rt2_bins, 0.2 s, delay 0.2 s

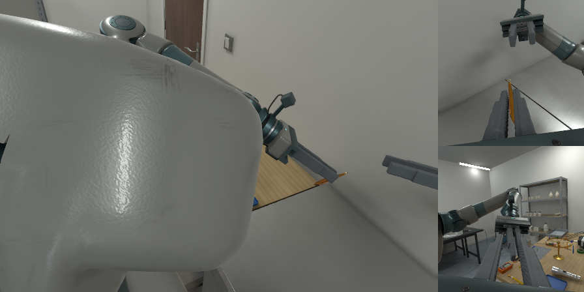R 633 100 407, -64 76 3, 74 63 -23, 30. L 574 185 333, 62 -66 -43, -65 -74 20, 10. Base. Camera 79 -75 726, 45 68 -58, 87 -49 10

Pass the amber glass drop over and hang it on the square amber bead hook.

0 126 133 126 128 131 136 196 130 126 141 121 123 128 240 128 128 128
